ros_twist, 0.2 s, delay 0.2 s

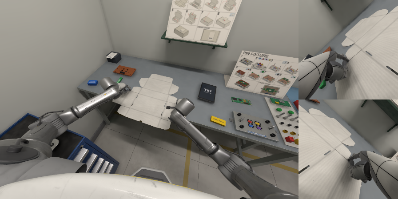R 588 -123 809, 0 -5 -100, 99 -10 1, 0, tips 27 86 102, 31 118 131, 5 44 71, -10 41 64. L 673 315 810, 2 5 -100, -96 28 -1, 0, tips 27 -86 101, 31 -118 131, 6 -43 70, -11 -41 64. Base. Head 10 50. Camera 130 14 1461, 63 11 -77, 17 -99 0

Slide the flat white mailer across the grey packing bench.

right_twist: {linear: {x: 0.000, y: 0.000, z: 0.000}, angular: {x: 0.00, y: 0.00, z: 0.00}}
right_gripper: {position: 0.000}
right_thumb: {thumb_x: 0.000, thumb_y: 0.000, thumb_z: 0.000}
right_index: {index_x: 0.000, index_y: 0.000, index_z: 0.000}
right_middle: {middle_x: 0.000, middle_y: 0.000, middle_z: 0.000}
right_ring: {ring_x: 0.000, ring_y: 0.000, ring_z: 0.000}
left_twist: {linear: {x: 0.000, y: 0.000, z: 0.000}, angular: {x: 0.00, y: 0.00, z: 0.00}}
left_gripper: {position: 0.000}
left_thumb: {thumb_x: 0.000, thumb_y: 0.000, thumb_z: 0.000}
left_index: {index_x: 0.000, index_y: 0.000, index_z: 0.000}
left_middle: {middle_x: 0.000, middle_y: 0.000, middle_z: 0.000}
left_ring: {ring_x: 0.000, ring_y: 0.000, ring_z: 0.000}
cmd_vel: {linear: {x: 0.000, y: 0.000}, angular: {z: 0.00}}
head: {pan: 0.00, tilt: 0.00}
